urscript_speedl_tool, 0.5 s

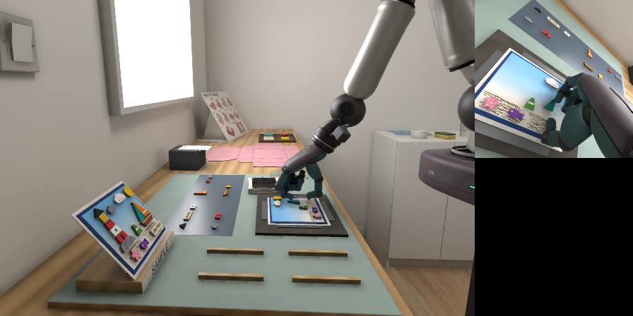R 146 273 751, 6 100 -1, -99 6 15, 16, tips 17 25 107, 18 69 108, 6 43 74, -10 40 65, -21 39 59. Base. Camera 1123, 0 22 98, 100 2 0

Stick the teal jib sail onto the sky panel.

speedl(in_tool([0.001, -0.005, 0.017, 0.01, 0.01, -0.02]), a=5)
rq_move(212)
set_thumb([0.000, 0.000, 0.000])
set_index([-0.002, 0.000, 0.000])
set_middle([0.000, 0.000, 0.000])
set_ring([0.000, 0.000, 0.002])
set_little([0.000, 0.000, 0.000])
set_base([0.000, 0.000, 0.000])
